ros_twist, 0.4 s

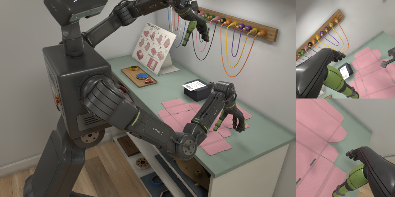R 585 -196 900, -24 3 -97, 97 -9 -24, 96, tips 15 -12 123, 21 106 124, 4 106 125, -13 107 122, -28 104 102. L 535 -2 1252, 0 0 -100, -100 0 0, 96, tips 15 12 123, 21 -106 124, 4 -106 125, -13 -107 122, -28 -104 102. Base. Camera -152 -862 1614, 40 76 -51, 88 -48 -2

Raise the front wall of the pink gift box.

right_twist: {linear: {x: -0.003, y: 0.009, z: -0.003}, angular: {x: -0.01, y: 0.01, z: 0.02}}
right_gripper: {position: 0.096}
right_thumb: {thumb_x: 0.000, thumb_y: 0.000, thumb_z: 0.000}
right_index: {index_x: 0.000, index_y: 0.000, index_z: 0.000}
right_middle: {middle_x: 0.000, middle_y: 0.000, middle_z: 0.000}
right_ring: {ring_x: 0.000, ring_y: 0.000, ring_z: 0.000}
right_little: {little_x: 0.000, little_y: 0.000, little_z: 0.000}
left_twist: {linear: {x: 0.000, y: 0.000, z: 0.000}, angular: {x: 0.00, y: 0.00, z: 0.00}}
left_gripper: {position: 0.096}
left_thumb: {thumb_x: 0.000, thumb_y: 0.000, thumb_z: 0.000}
left_index: {index_x: 0.000, index_y: 0.000, index_z: 0.000}
left_middle: {middle_x: 0.000, middle_y: 0.000, middle_z: 0.000}
left_ring: {ring_x: 0.000, ring_y: 0.000, ring_z: 0.000}
left_little: {little_x: 0.000, little_y: 0.000, little_z: 0.000}
cmd_vel: {linear: {x: 0.000, y: 0.000}, angular: {z: 0.000}}
